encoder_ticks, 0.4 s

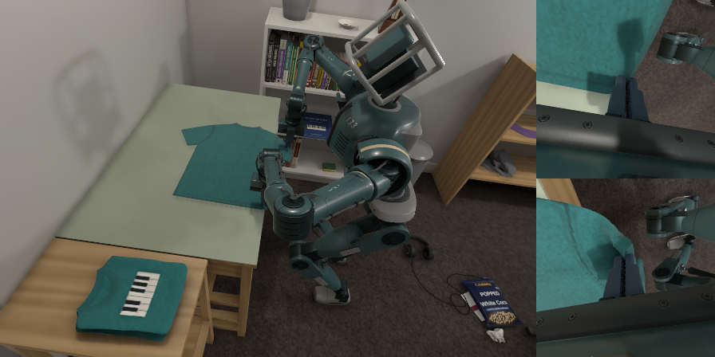R joints 109 52 -125 139 -97 68 -4, 290 -186 18, 0 0 -100, -100 0 0, 3. L joints 98 46 -111 126 85 -75 -10, 350 160 17, 0 0 -100, -100 0 0, 4. Torso joints 228. Base. Camera 333 852 826, 2 -71 -71, -99 -12 9
3292,2635,624,3632,942,2821,1998,3,3158,2572,787,3479,3018,1198,1930,4,228,0,0,2048

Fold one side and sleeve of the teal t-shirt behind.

3318,2633,652,3613,1021,2848,1957,1,3167,2574,800,3463,3055,1186,1910,2,228,0,0,2048
